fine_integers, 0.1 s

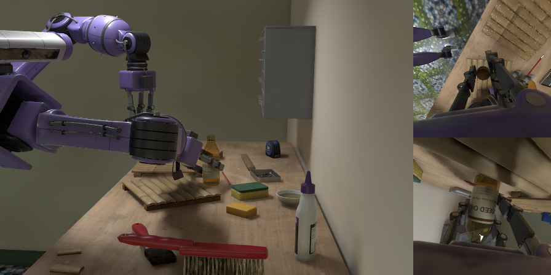R 690 -159 65, 87 18 -47, -21 98 0, 52. L 507 -22 197, 1 0 -100, 99 13 1, 29. Camera -132 -1365 413, 55 82 -18, 83 -55 0
69030,-15884,6505,-2134,20471,1296,5159,50691,-2182,19665,20675,23559,107,2873

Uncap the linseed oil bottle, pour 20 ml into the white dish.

69056,-15882,6406,-2143,20495,1271,4603,48612,-801,16665,20738,23623,48,8
